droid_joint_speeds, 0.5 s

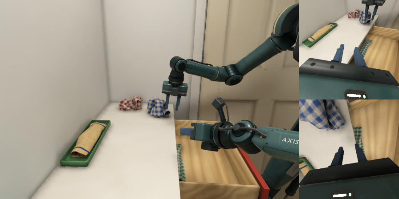R joints 38 24 -33 84 31 -103 117, 526 -236 867, 10 -9 -99, -99 1 -10, 36. L joints 42 53 -78 109 12 -7 22, 470 81 903, 57 -74 -37, -82 -46 -34, 32. Torso joints 447. Base. Camera 528 665 1208, 11 -94 -32, -99 -11 0

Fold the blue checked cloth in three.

[0.15, -0.02, -0.06, -0.29, -0.04, -0.04, -0.13, 0.67, 0.35, -0.04, -0.41, -0.41, 0.22, 0.88, 0.32, 0.71, 0.000, 0.000, 0.000, 0.000]
